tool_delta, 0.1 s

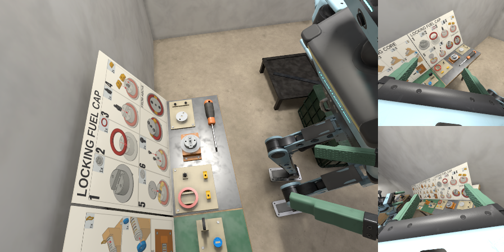R 121 288 630, -72 7 -69, -63 37 69, 110. L 158 307 99, -76 50 42, 61 34 71, 110. Base. Camera 649, -6 85 52, 100 7 0

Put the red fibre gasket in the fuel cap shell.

R480511519506488491460 L487498532505493489465 B500500500
